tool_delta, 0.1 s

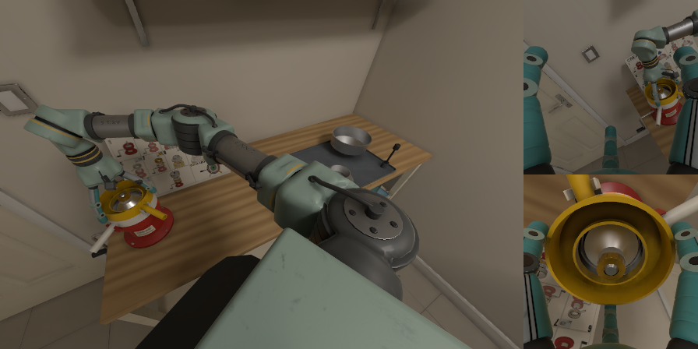R -424 430 331, 1 100 0, -95 1 -32, 142, tips 0 -81 147, 69 39 148, -69 39 148. L -440 99 28, -26 9 96, 96 -3 26, 142, tips 0 82 147, 71 -41 147, -71 -41 147. Base. Head -52 45. Camera 616, 0 71 70, 100 0 0

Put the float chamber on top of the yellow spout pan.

R500500498t500500501i499499500m501499500 L500500500500500500500 B500500500 E500500
